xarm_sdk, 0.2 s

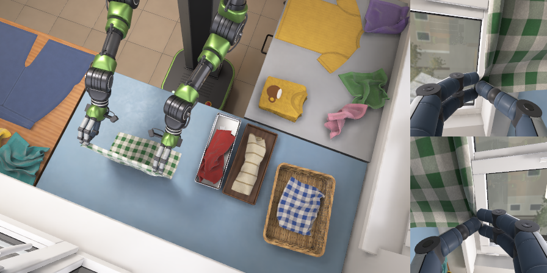R 738 -146 311, 98 0 -18, 18 0 98, 0, tips 0 -6 142, 12 6 144, -12 6 144. L 739 147 311, 98 0 -18, -18 0 -98, 0, tips 0 5 142, 12 -8 144, -12 -7 144. Base. Camera 782 332 1268, -22 -7 -97, -35 94 1
right.set_servo_cartesian([737.9, -145.6, 310.9, 100.3, 0.2, 89.8])
right.set_gripper_position(0)
right.move_thumb(0.0, -6.1, 142.2)
right.move_index(11.5, 6.3, 144.1)
right.move_middle(-11.5, 6.1, 144.1)
left.set_servo_cartesian([739.2, 146.8, 310.7, -100.3, 0.1, -90.2])
left.set_gripper_position(0)
left.move_thumb(0.0, 4.9, 141.5)
left.move_index(11.5, -8.1, 144.3)
left.move_middle(-11.5, -6.6, 144.0)
base.move(0.0, 0.0, 0.0)

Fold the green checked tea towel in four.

right.set_servo_cartesian([757.6, -146.1, 290.8, 100.9, -0.2, 89.8])
right.move_thumb(0.0, 6.5, 135.9)
right.move_index(11.5, -3.6, 139.8)
right.move_middle(-11.5, -4.7, 139.1)
left.set_servo_cartesian([758.5, 147.2, 290.5, -101.3, -0.2, -90.2])
left.move_thumb(0.0, -6.8, 135.6)
left.move_index(11.5, 2.8, 139.4)
left.move_middle(-11.5, 2.8, 140.1)
base.move(-0.1, 0.0, 0.0)
